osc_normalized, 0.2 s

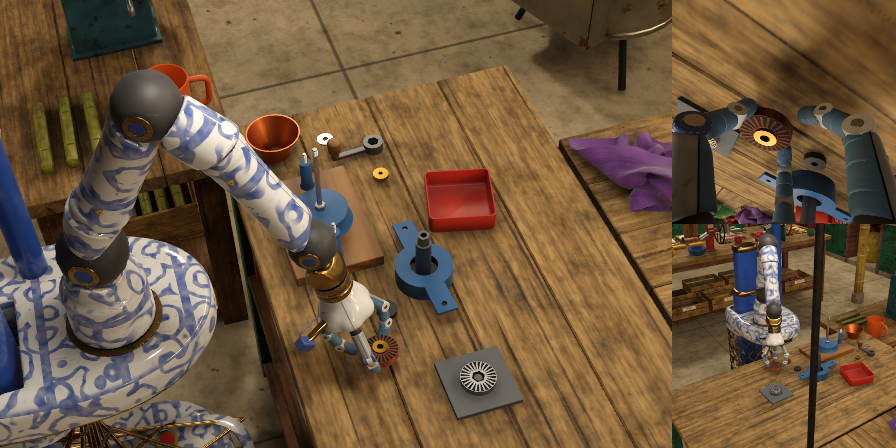R 442 -179 839, 26 -14 -96, 0 99 -15, 52, tips 0 -39 147, 21 13 144, -33 20 147. Base. Camera 179 -1192 2295, 15 66 -74, 96 -27 -5

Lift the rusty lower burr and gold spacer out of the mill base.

[0.001, -0.011, -0.081, 0.034, 0.054, 0.006, 0.47, 0.000, 0.000, 0.000, 0.000, 0.000, 0.000, 0.000, 0.000, 0.000, 0.000, 0.000, 0.000]
